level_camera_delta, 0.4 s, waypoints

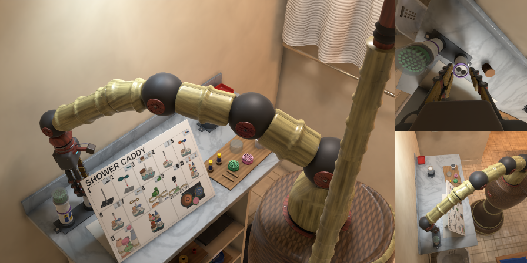R -370 1258 1099, 18 98 -1, 6 0 100, 44. Base. Camera 1370, 0 68 74, 100 -1 0

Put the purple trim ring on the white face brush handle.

R503503500500500499499 B500500500
